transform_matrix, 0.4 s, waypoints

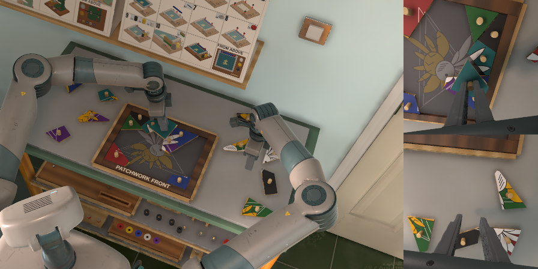R 667 -323 88, 0 -4 -100, 100 -6 0, 37. L 683 1 90, 5 -17 -98, 94 33 -1, 12. Base. Camera -192 -312 1451, 54 11 -83, 34 -93 10
right matrix: 0.058 0.998 0.002 0.667 0.998 -0.058 -0.040 -0.323 -0.040 0.005 -0.999 0.088; gripper: 0.037
left matrix: -0.327 0.944 0.052 0.683 0.928 0.331 -0.173 0.001 -0.180 -0.008 -0.984 0.090; gripper: 0.012
base: 0.000 0.000 0.000

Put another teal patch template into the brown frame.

right matrix: 0.640 0.768 -0.002 0.655 0.768 -0.640 -0.001 -0.400 -0.002 -0.001 -1.000 0.062
left matrix: -0.501 0.860 0.094 0.688 0.845 0.510 -0.160 -0.110 -0.186 -0.001 -0.983 0.078; gripper: 0.000
base: 0.000 0.000 0.001
